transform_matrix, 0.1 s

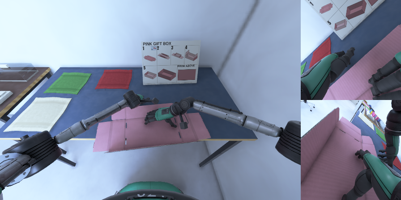R 433 -57 3, 0 1 -100, 13 99 1, 96, tips 16 -34 108, 21 130 107, 2 128 109, -13 130 105, -31 125 84. L 537 61 23, 0 0 -100, -100 3 0, 0, tips 64 -96 79, 23 -80 104, 5 -84 111, -13 -78 105, -31 -68 91. Base. Head 0 44. Camera 112 0 575, 67 0 -74, 0 -100 0
right matrix: -0.992 0.129 -0.004 0.433 0.129 0.992 0.014 -0.057 0.005 0.014 -1.000 0.003; gripper: 0.096; thumb: 0.016 -0.034 0.108; index: 0.021 0.130 0.107; middle: 0.002 0.128 0.109; ring: -0.013 0.130 0.105; little: -0.031 0.125 0.084
left matrix: -0.026 -1.000 -0.005 0.537 -1.000 0.026 0.005 0.061 -0.005 0.005 -1.000 0.023; gripper: 0.000; thumb: 0.064 -0.096 0.079; index: 0.023 -0.080 0.104; middle: 0.005 -0.084 0.111; ring: -0.013 -0.078 0.105; little: -0.031 -0.068 0.091
base: 0.000 0.000 0.000
head: 0.000 0.769

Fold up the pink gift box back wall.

right matrix: -0.994 0.112 -0.004 0.429 0.111 0.994 0.019 -0.056 0.006 0.018 -1.000 0.014; thumb: 0.016 -0.035 0.108; middle: 0.004 0.130 0.109
left matrix: -0.027 -1.000 -0.004 0.537 -1.000 0.027 0.005 0.062 -0.005 0.004 -1.000 0.024; thumb: 0.065 -0.095 0.080; ring: -0.014 -0.079 0.106
head: 0.003 0.767
